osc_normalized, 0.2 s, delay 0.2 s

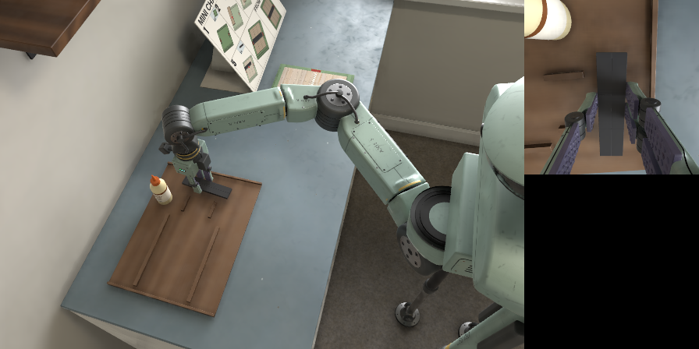R 809 -90 45, 0 0 -100, -9 -100 0, 31. Base. Camera 383 414 1031, 23 -49 -84, -95 -30 -8

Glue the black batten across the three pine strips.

[-0.104, -0.230, 0.028, 0.001, 0.003, -0.193, 0.56, 0.000, 0.000, 0.000]
